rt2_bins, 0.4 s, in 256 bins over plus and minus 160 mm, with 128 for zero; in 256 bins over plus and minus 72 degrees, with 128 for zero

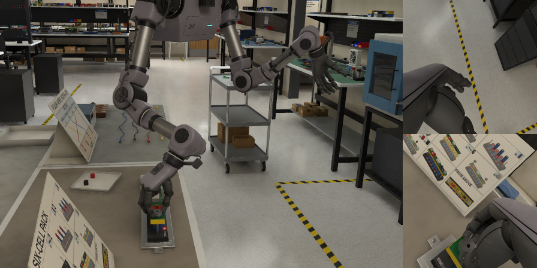R 308 -542 105, 1 0 -100, -42 -91 -1, 19, tips 14 29 124, 22 63 125, 5 64 125, -12 42 56, -28 39 51. L 526 349 388, 81 -4 -58, 45 -61 66, 96, tips 15 12 123, 26 -105 124, 5 -106 125, -16 -106 122, -40 -102 103. Base. Camera 1031 -1407 672, -53 80 -29, 83 56 2

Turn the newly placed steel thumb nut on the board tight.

0 128 128 128 127 128 48 243 128 128 128 128 128 128 128 128 128 128 128 128 128 128 128 128 128 128 128 128 128 0 128 128 128 128 128 128 128 128 128 128 128 128 128 128 128 128 128 128
